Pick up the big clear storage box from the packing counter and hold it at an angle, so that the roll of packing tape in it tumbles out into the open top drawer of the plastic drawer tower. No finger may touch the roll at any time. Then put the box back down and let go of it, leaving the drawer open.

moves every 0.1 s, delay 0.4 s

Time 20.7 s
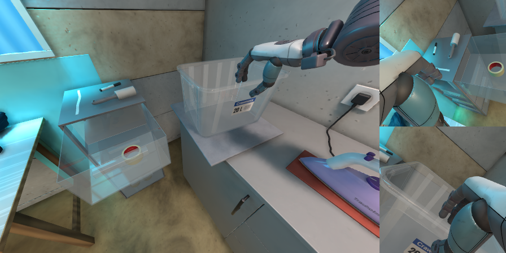C542 R550540351490593537458463583053t521522653i530597654m505594654e657518241 L351514289500600499478499402119t522514652i530370654m506370654e329535183

R506471489i500499500e501489492
R505479490e502491491
R504489493
hold
hold
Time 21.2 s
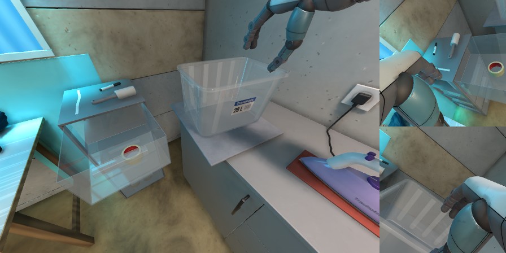C542 R551517346490593537458463583080t521509653i530610655m506608654e656510239 L351514288500600499478499402119t522514652i530370654m506370654e329535183

R499500501
hold
hold
hold
hold
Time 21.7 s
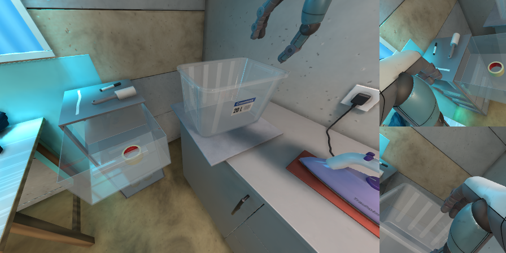C542 R553513344490593537458463583080t521508653i530609655m506608654e656510238 L351514289500600499478499402119t522514652i530370654m506370654e329535183

hold
hold
hold
hold
hold
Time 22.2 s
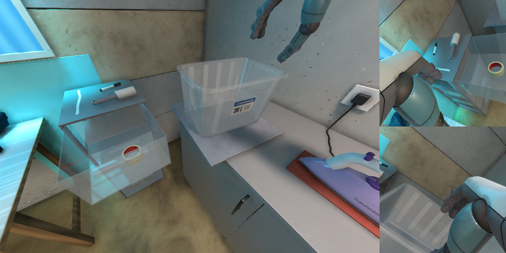C542 R552513344490593536458463583080t521508653i530609655m506608654e656510238 L351514289500600499478499402119t522514652i530370654m506370654e329535183

hold
hold
hold
hold
hold
